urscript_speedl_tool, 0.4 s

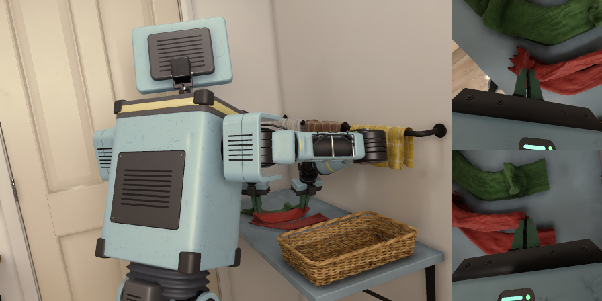R 250 498 1383, -13 93 34, 94 1 34, 4. L 67 498 1390, 3 100 6, 90 0 -43, 4. Base. Camera 1352, -2 17 98, 99 13 0

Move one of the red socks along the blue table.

speedl(in_tool([-0.047, 0.022, 0.027, 0.00, 0.00, 0.00]), a=5) # right
rq_move(243) # right
speedl(in_tool([-0.011, 0.041, 0.043, 0.00, 0.00, 0.02]), a=5) # left
rq_move(241) # left
set_base([0.000, 0.000, 0.000])
